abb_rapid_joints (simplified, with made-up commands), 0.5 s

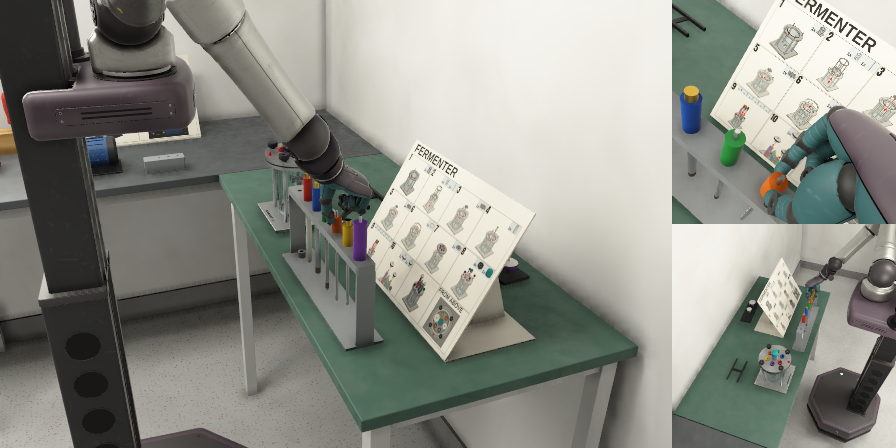R joints 81 73 40 115 5 6 -84, 388 -123 204, -9 24 -97, 94 35 0, 5, tips 15 32 124, 16 60 125, 7 44 69, -10 40 61, -21 39 55. Torso joints 977. Base. Camera 75 -1169 711, 26 86 -43, 96 -28 0
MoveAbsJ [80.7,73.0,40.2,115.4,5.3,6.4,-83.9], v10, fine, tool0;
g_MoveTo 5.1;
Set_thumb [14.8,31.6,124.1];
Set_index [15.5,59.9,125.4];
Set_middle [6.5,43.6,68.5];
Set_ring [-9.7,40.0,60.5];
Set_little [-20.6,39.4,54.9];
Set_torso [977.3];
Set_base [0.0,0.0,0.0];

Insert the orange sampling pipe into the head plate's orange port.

MoveAbsJ [82.9,59.4,45.4,120.7,8.9,12.9,-78.2], v150, fine, tool0;
g_MoveTo 0.0;
Set_thumb [16.1,45.7,119.4];
Set_index [18.5,45.6,120.2];
Set_middle [6.6,43.7,63.8];
Set_ring [-9.6,40.8,56.9];
Set_little [-21.0,40.5,51.6];
Set_base [0.0,0.1,0.0];
